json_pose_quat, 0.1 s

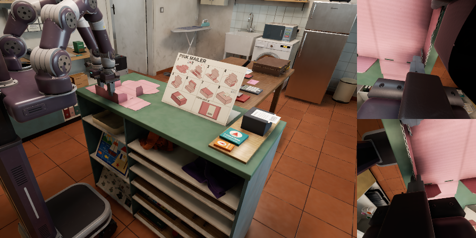R 394 -44 51, -2 -1 -100, 100 1 -2, 2. L 408 77 45, 1 1 -100, -100 -1 -1, 0. Base. Camera -267 -1028 551, 69 52 -50, 62 -78 4
{"right": {"position": [0.394, -0.044, 0.051], "rotation": [0.004, -0.702, -0.712, 0.007], "gripper": 0.002}, "left": {"position": [0.408, 0.077, 0.045], "rotation": [0.006, -0.709, 0.705, -0.002], "gripper": 0.000}, "base": [0.000, 0.000, 0.000]}

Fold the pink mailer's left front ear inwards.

{"right": {"position": [0.397, -0.041, 0.051], "rotation": [0.000, -0.711, -0.703, 0.004], "gripper": 0.000}, "left": {"position": [0.418, 0.082, 0.062], "rotation": [0.002, -0.709, 0.705, -0.001]}}
